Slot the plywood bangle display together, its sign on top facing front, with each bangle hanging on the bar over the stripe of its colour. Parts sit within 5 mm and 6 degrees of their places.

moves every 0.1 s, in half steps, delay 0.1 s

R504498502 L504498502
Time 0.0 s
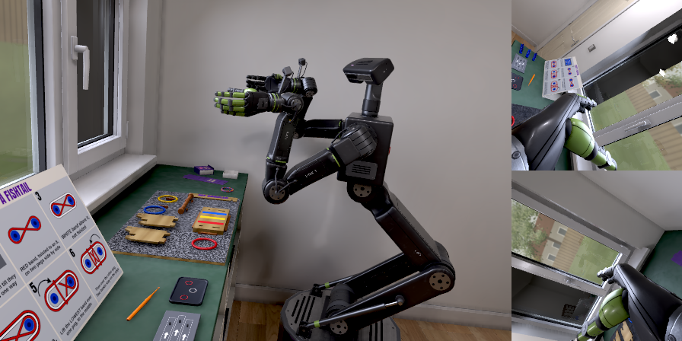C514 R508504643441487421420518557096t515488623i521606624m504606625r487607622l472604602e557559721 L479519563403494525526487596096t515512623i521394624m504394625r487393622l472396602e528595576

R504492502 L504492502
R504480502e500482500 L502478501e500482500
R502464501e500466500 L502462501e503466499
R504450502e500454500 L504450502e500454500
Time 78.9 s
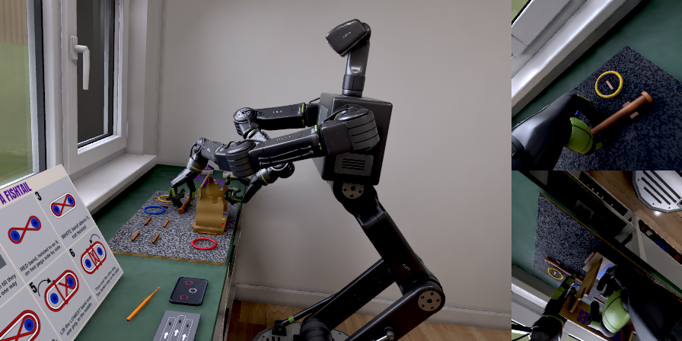C514 R482599578401499510499600500011t517528606i518566608m506543574r490540566l479539560e498547629 L449622592520598498598480497017t515469624i524436625m507437625r490460566l479461560e499560524

Lt500496500i500504500m500505500
Lt500496500i500504500m500505500
Lt500498500i500504500m500503500
Lt500501500i500504501m500500499
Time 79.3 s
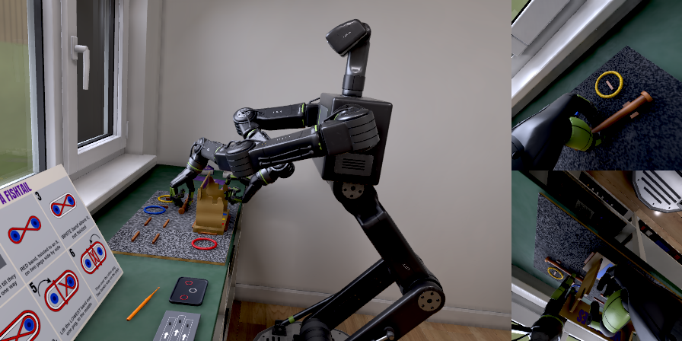C514 R482599578401499510499600500011t517528606i518566608m506543574r490540566l479539560e498547629 L449622592520598498598480497011t515467625i524440625m507441626r490460566l479461560e499560524

Lt500495499i500501500m500503499r500500499
Lt501490497i499501499m499504498r500500498l500500498
Lt501485496i499503498m499506498r500500497
L502496499t501487496i499504498r500500497l500500497
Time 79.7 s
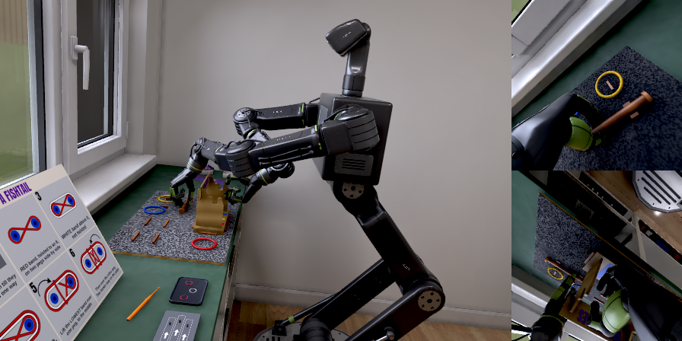C514 R482599578401499510499600500011t517528606i518566608m506543574r490540566l479539560e498547629 L449622592520598498598480497010t515465624i523440625m506441625r490460564l479461558e499560524

L502486499i499506498m500507497r500500497
L502474499r500500497l501500498e491480496
L501464498r500500497l501499498e486470494
L501458498e488472493
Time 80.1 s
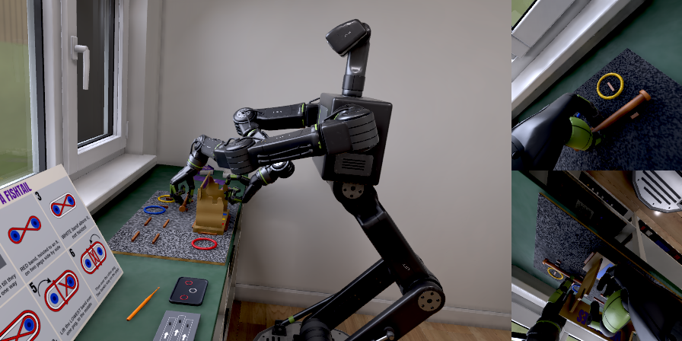C514 R482599578401499510499600500011t517528606i518566608m506543574r490540566l479539560e498547629 L449618592520598498598480497009t515465624i523440625m507441625r491460561l479460555e497556523

L502458499r500500497l500500498
L504464499
L501478498r499499497l500500498
L502490499
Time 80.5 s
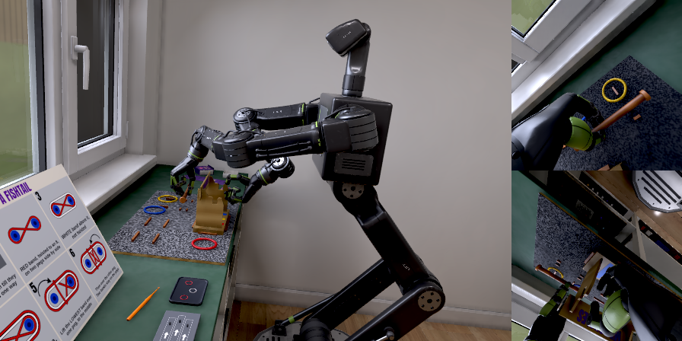C514 R482599578401499510499600500011t517528606i518566608m506543574r490540566l479539560e498547629 L449611592520598498598480497009t515465624i523441625m507441625r491460558l479460553e496553522

hold
Lr500499499l500499499
R503498497500502500500
R506500492491506498500
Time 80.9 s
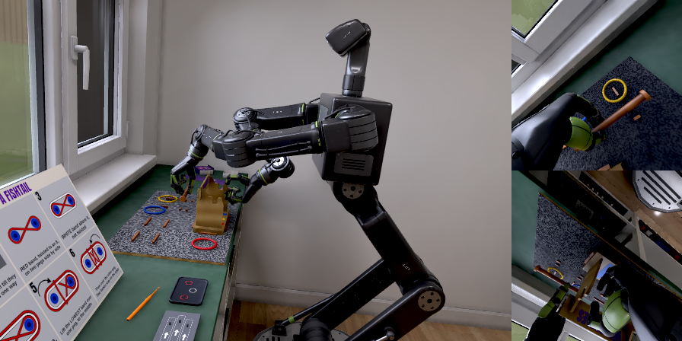C514 R482599578401499511499600500011t517528606i518566608m506543574r490540566l479539560e498547629 L449611592520598498598480497009t515465624i523440625m507441625r490459556l478459552e496553522

R510500483480510497500 Lt500489496r500498499l500499499
R516502475470516496500
R520502469461520495500
R521502465455524494500
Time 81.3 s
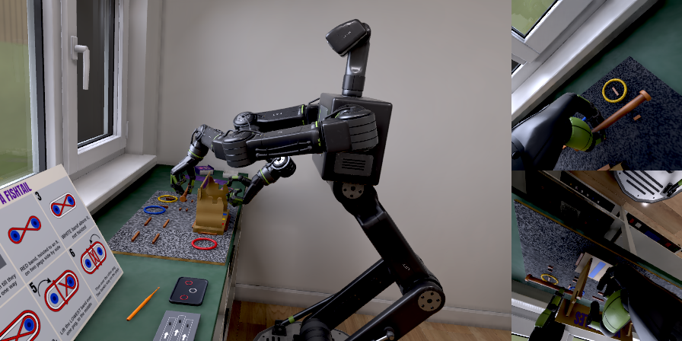C514 R485600573402506521501598478011t517528606i518566608m506543574r490540566l479539560e499553628 L449611592520598498598480497009t515465624i523441625m507442625r490457556l478458551e496553522

R520502463454526492500
R520504461456526492500
R520504461456526492500
R519504463458524493500
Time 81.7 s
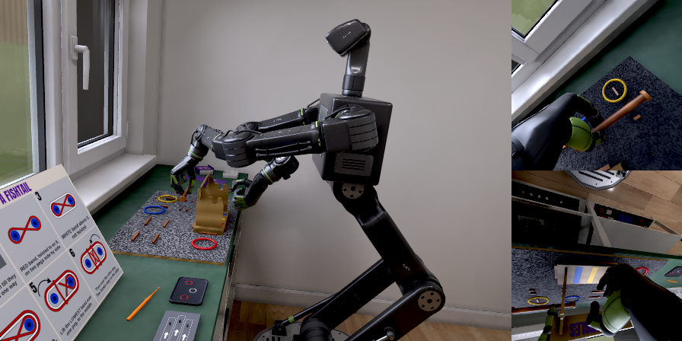C514 R489601566409522535499584446011t517528606i518566608m506543574r490540566l479539560e502562626 L449611592520598498598480497009t515465624i523441625m507442625r490457556l478458551e496553522

R517502464462524492500
R516502462462528492500
R517504458460530491500
R515504458460530491500
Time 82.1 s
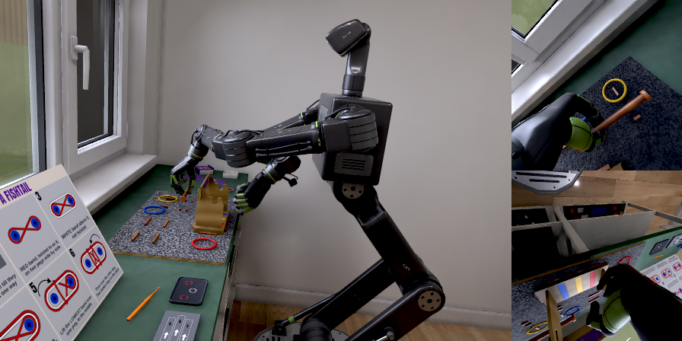C514 R493603559418537543492568427011t517528606i518566608m506543574r490540566l479539560e505568623 L449611592520598498598480497009t515465624i523441625m507442625r490457556l478458551e496553522

R515504458462528492500e516530477 L501494498501502502500
R512504457464530492500 L501480496501510504500
R511504453464532492500 L502460491501520504500
R511506453464532490500 L502438485502532506500e481464457
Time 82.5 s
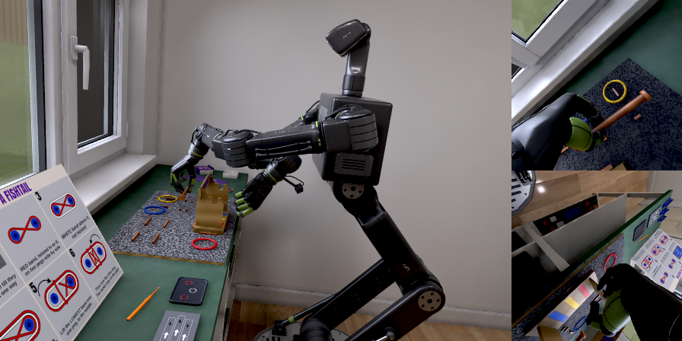C514 R496605549434558548475543413011t517528606i518566608m506543574r490540566l479539560e510578616 L449607591518598497598481489009t515465624i523441625m507442625r490457556l478458551e495552519

R509506454462534490500 L501424483503542510500e480456445
R508504454464534492500 L501416481503546510500e484458444
R506504457467532493500 L503414480503548510500e488464445
R504504457467532493500e521520471 L504410478505548511500e491464446
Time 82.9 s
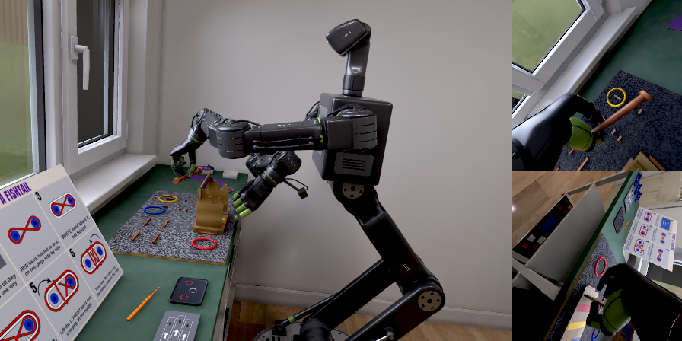C514 R498607539450575544455522413011t517528606i518566608m506543574r490540566l479539560e516585609 L449590587510599494590488457009t515465624i523441625m507442625r490457556l478458551e491543507

R504506455466534491500e511508472 L504408478505546511500
R502504456466536491500e505502474 L505408476507544510500
R501506460466536491500e501498475 L507408473507542510500
R498504463469536492500e502498479 L508410469510542512500
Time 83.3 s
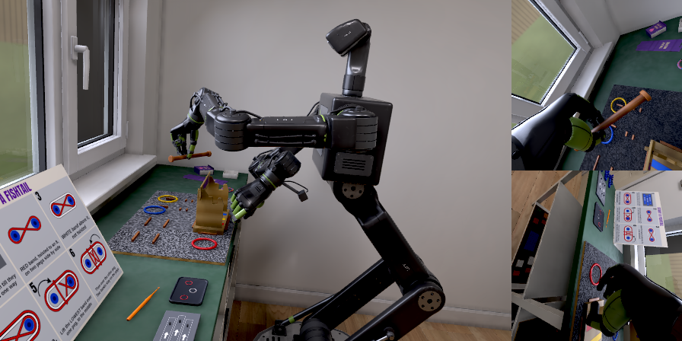C514 R499609530465586536437507423011t517528606i518566608m506543574r490540566l479539560e518586604 L449573583502600496573496432009t515465624i523441625m507442625r490457556l478458551e490537498

R496504466469536492500e498494480 L510412468512542511500
R495504468467538493500e493490483 L511420466513542511500
R494502471467538493500e497496484 L511430466513542511500
R493502475469538492500e499496488 L511442466515540508500
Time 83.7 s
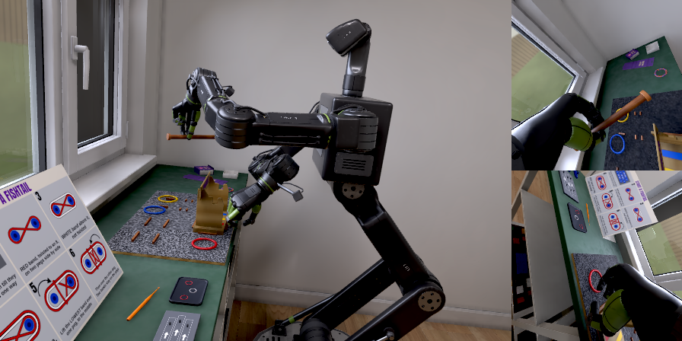C514 R498611521480596520416493446011t517528606i518566608m506543574r490540566l479539560e517585599 L451554575493599508545510411009t515465624i523441625m507442625r490457556l478458551e492532484

R490502480471536494500e501498489 L510452464516540506500
R487502485469538494500e498496494 L512464461516542506500
R487502489467540495500e503502497 L512478461517540508500
R486502494469540494500e499500498 L514492461518540505500
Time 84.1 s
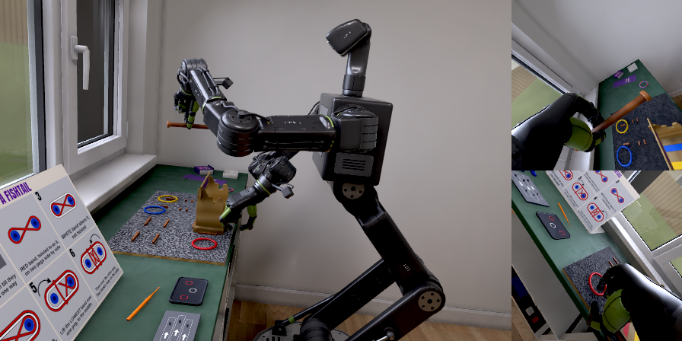C514 R496612517487599504405489471011t517528606i518566608m506543574r490540566l479539560e517584597 L453546568493598521519522404009t515465624i523441625m507442625r490457556l478458551e494535478

R487502499472540496500e500500500 L513504459520540503500
R485502504472540496500e497498505 L513516459521540500500
R483504507470540496500e500502508 L513526459521540500500
R481506514470542496500e497502511 L516540460520540498500
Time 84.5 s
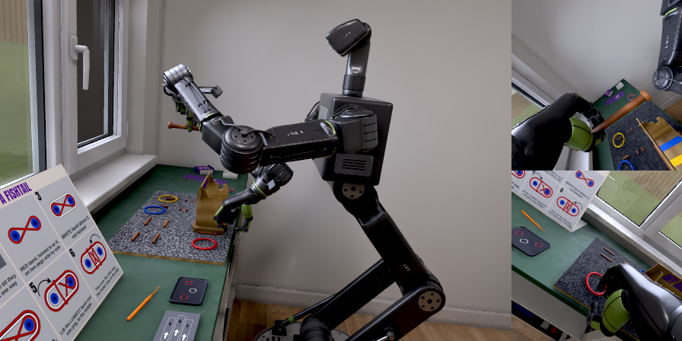C514 R492613516489598485401489503011t517528606i518566608m506543574r490540566l479539560e517584597 L456548559500593537490537408009t515465624i523441625m507442625r490457556l478458551e497543473

R480506518470544496500e501504512 L516548460520538496500
R481506522472542498500e498500515 L515554458519538494500
R483506521475538499500e502504514 L516558460517536495500
R489506518481528499500e505508511 L512550469513530496500
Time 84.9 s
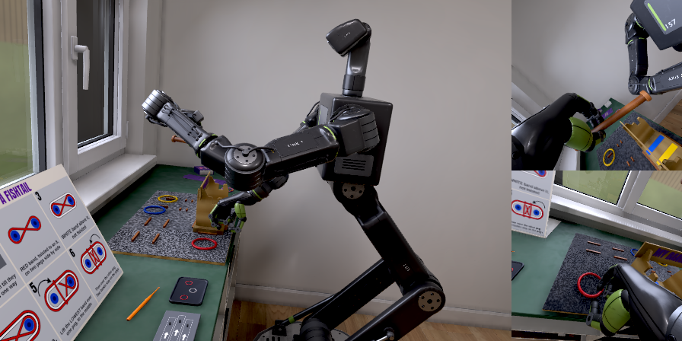C514 R488614519484593468407496535011t517528606i518566608m506543574r490540566l479539560e517585600 L459558550516585550466552421009t515465624i523441625m507442625r490457556l478458551e499553473

R493502512487518498500e500502506 L509532481509520495500
R497498505494510500500e494496502 L506514492503510497500
R501498502 L504504499e498494501
R502498501500500500500
